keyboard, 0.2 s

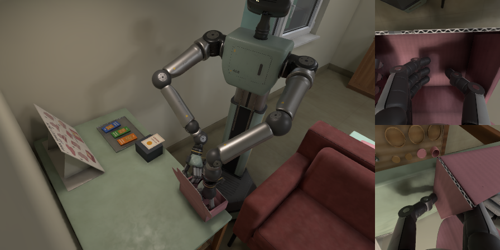R 74 1017 727, -22 71 -67, 68 -38 -63, 10, tips 0 -8 142, 23 13 144, 0 19 144, -23 20 144. L 152 1022 617, -3 100 -2, 50 0 -87, 30, tips 0 25 145, 23 -23 146, 0 -23 146, -23 -23 147. Base. Camera 1824, 4 65 75, 100 -7 0

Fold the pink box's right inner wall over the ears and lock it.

R> r2 s1 i1 e1 l2 z6 thumb 0 -24 14 index 0 20 7 middle 0 0 2 ring 0 -2 2 L> z2
